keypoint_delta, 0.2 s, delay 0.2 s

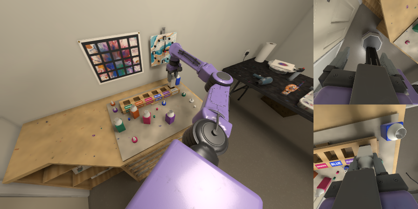R 118 472 677, 0 100 0, 88 0 47, 43. L -368 252 -46, 0 100 0, 62 0 79, 94. Base. Head -52 48. Camera 1481, 0 75 66, 100 0 0

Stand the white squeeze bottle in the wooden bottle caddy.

R500522501504501501496501497 L500500500
